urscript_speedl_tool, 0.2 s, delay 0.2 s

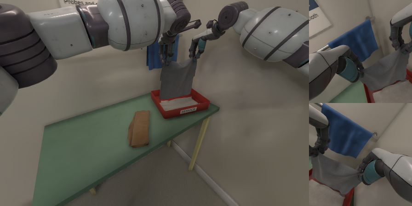R 239 151 723, -11 98 14, -33 -17 93, 1, tips 22 51 152, 30 71 153, 6 73 154. L 69 155 662, 6 98 21, 32 18 -93, 0, tips 22 -49 152, 30 -68 154, 6 -70 154. Base. Head -17 33. Camera 438, 0 54 84, 100 0 0

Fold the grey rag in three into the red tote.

speedl(in_tool([-0.002, -0.019, 0.030, 0.00, 0.00, 0.00]), a=5) # right
rq_move(254) # right
set_thumb([0.000, 0.000, 0.000]) # right
set_index([0.000, 0.000, 0.000]) # right
set_middle([0.000, 0.000, 0.000]) # right
speedl(in_tool([-0.006, 0.019, 0.033, 0.00, 0.00, 0.00]), a=5) # left
rq_move(255) # left
set_thumb([0.000, 0.000, 0.000]) # left
set_index([0.000, 0.000, 0.000]) # left
set_middle([0.000, 0.000, 0.000]) # left
set_base([0.000, 0.000, 0.00])
set_head([0.00, 0.00])
